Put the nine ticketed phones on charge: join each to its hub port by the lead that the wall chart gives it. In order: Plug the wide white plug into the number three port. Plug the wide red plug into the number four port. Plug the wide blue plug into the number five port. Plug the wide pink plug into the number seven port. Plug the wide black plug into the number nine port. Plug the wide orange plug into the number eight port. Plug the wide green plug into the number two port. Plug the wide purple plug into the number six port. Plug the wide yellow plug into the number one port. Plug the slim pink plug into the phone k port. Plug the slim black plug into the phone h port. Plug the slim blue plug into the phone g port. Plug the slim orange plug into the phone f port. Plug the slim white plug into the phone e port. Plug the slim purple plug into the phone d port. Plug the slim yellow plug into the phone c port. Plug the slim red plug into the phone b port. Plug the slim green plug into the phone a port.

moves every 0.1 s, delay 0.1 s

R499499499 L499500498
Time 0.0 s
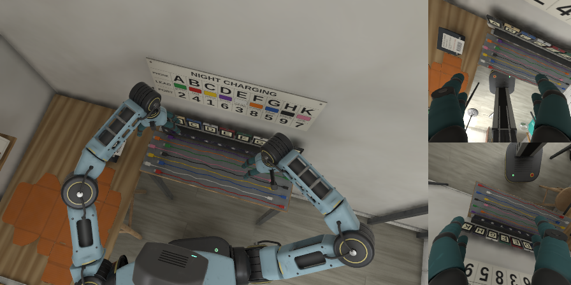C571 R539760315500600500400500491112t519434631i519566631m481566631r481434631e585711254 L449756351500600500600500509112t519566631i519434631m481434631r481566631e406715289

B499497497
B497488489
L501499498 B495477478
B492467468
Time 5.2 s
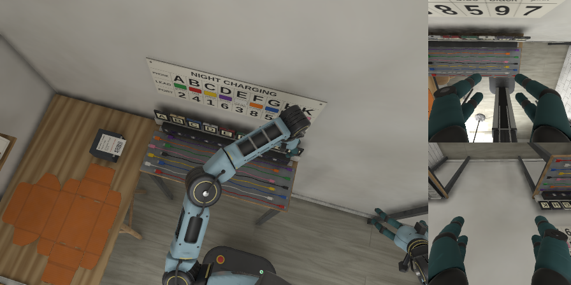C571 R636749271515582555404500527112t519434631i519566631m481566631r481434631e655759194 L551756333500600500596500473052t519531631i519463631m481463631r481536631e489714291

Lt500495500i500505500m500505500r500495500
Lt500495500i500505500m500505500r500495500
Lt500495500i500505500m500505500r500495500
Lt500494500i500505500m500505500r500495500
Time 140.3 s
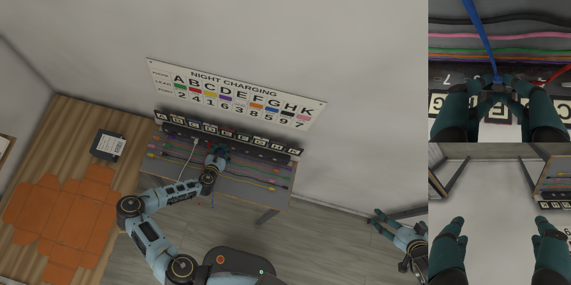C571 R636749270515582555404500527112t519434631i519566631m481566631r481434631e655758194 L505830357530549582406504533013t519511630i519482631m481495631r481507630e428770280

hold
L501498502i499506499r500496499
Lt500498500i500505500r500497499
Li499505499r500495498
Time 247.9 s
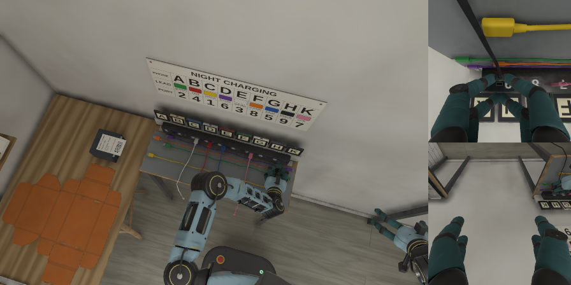C571 R636749271515582555404500527112t519434631i519566631m481566631r481434631e655759195 L564831334523553582404500528009t519512631i519487630m481495630r481505630e492754299

hold
hold
hold
L500498502501500500500
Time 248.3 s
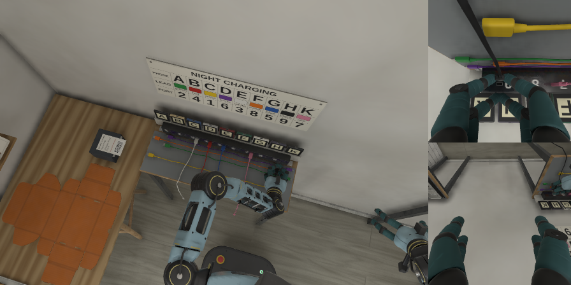C571 R636749271515582555404500527112t519434631i519566631m481566631r481434631e655759195 L564831334523553582404500528009t519512631i519487630m481495630r481505630e492754299

L501497505502500500500e498506500
L502495508e498508500
L502494511503499499500e498508500
L501495511e498506500
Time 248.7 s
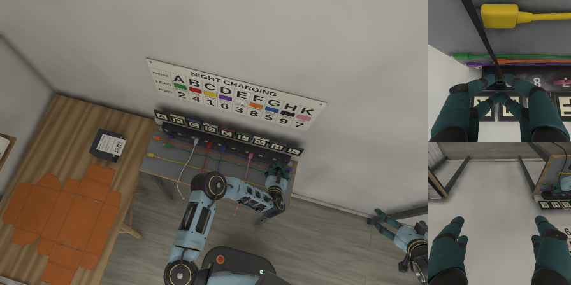C571 R636749271515582555404500527112t519434631i519566631m481566631r481434631e655759195 L565830335523552582404500528009t519512631i519487630m481495630r481505630e492755299

L501497510
L501498508
L501499507501500500500
L501499506
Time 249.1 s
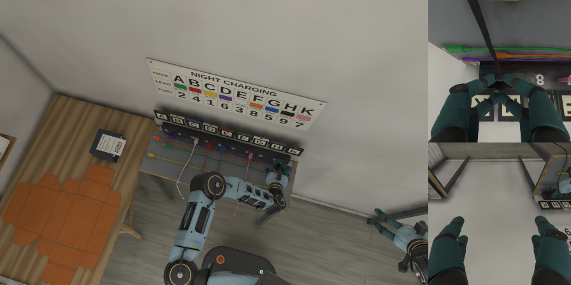C571 R636749271515582555404500527112t519434631i519566631m481566631r481434631e655759195 L565829339523550583404500527009t519512631i519487630m481495630r481505630e491756299

L501499506
L501499507
L501499508
L501500508
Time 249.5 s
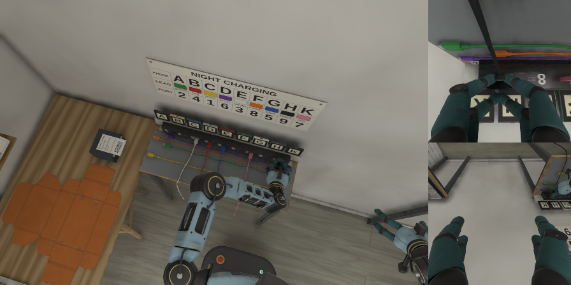C571 R636749270515582555404500527112t519434631i519566631m481566631r481434631e655759195 L566829340523550584404499527009t520512631i519487630m481495630r481505630e492756299

L501500508t499477488i501534478
L501500508i501534478
L501500509i502534478
L502500509i502534478
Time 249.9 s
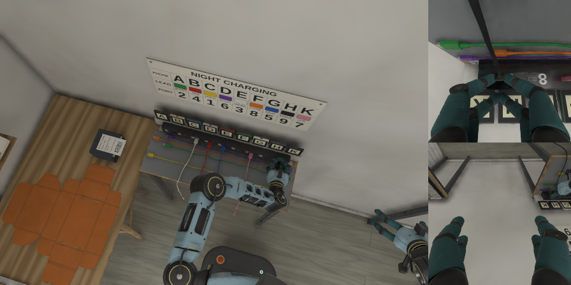C571 R636749270515582555404500527112t519434631i519566631m481566631r481434631e655759195 L566829341523551583404499527009t519512630i519487630m481495630r481505630e492757299

L502499510i502534478
L501500508i502534478
L501499508t499477488i502533478
Li502534478
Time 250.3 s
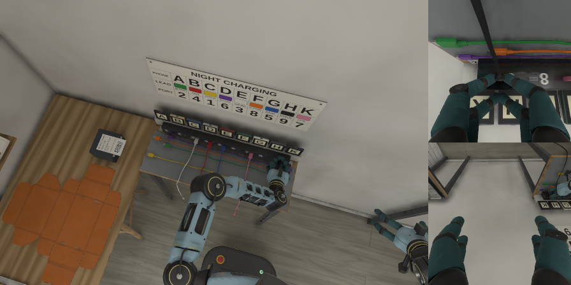C571 R636749270515582555404500527112t519434631i519566631m481566631r481434631e655759195 L566829342523551583404499527009t519512630i519487629m481495630r481505630e492757299

Li502534478
Li502533479
Lt499476487i500533480
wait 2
L500500505
L500500503
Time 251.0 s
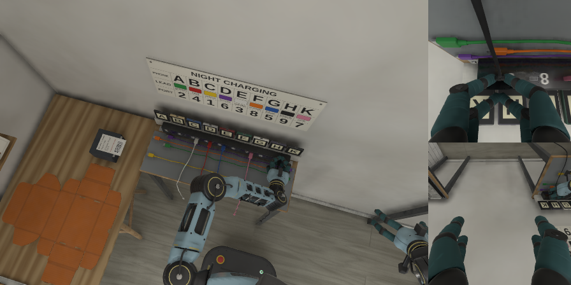C571 R636749270515582555404500527112t519434631i519566631m481566631r481434631e655759195 L566829342523551583404499527009t519512630i519487629m481495630r481505630e492757299

L499500501
L499500499
hold
L499499499t500482491i500526486m500525484r500475484
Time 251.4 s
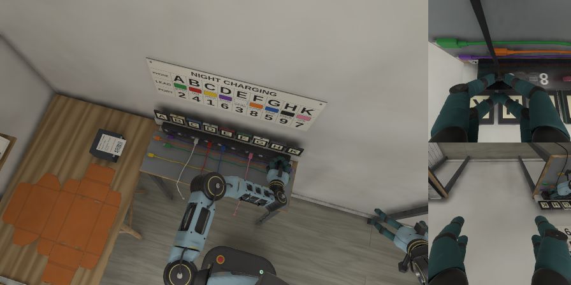C571 R636749271515582555404500527112t519434631i519566631m481566631r481434631e655759195 L566829341523550583404499527009t519512630i519487630m481495630r481505630e492757299

Lt500494498i500509497m500509496r500491496
L499499500t500501500i500499500m500499500r500501500
Lt500503500i500497500m500497500r500503500
Lt500505500i500495500m500495500r500505500
Lt500508500i500491500m500488500r500512500
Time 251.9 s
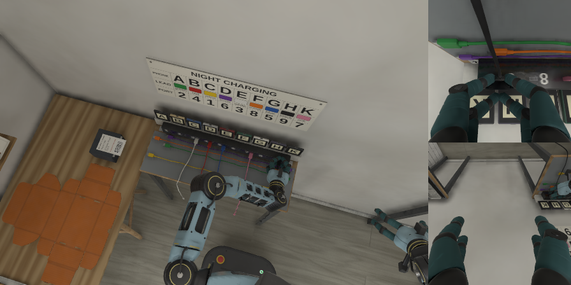C571 R636749271515582555404500527112t519434631i519566631m481566631r481434631e655759195 L566829341523550584404499527014t519515631i519485630m481493631r481507631e492757299

Lm500488500r500512500
Lt500502500i500497501
Li500501501m500495500
Lr500503501
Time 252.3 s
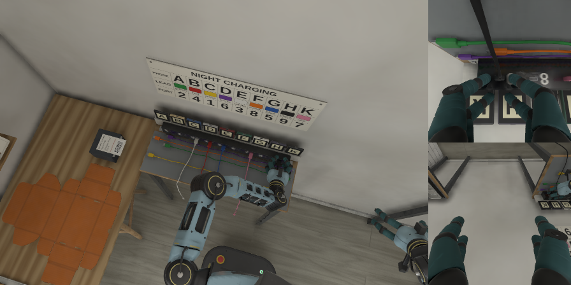C571 R636749271515582555404500527112t519434631i519566631m481566631r481434631e655759195 L566829342523550584404499527028t519522631i519478630m481482631r481518631e492757299

hold
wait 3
L498496497
L497492493
L494486488499499500500
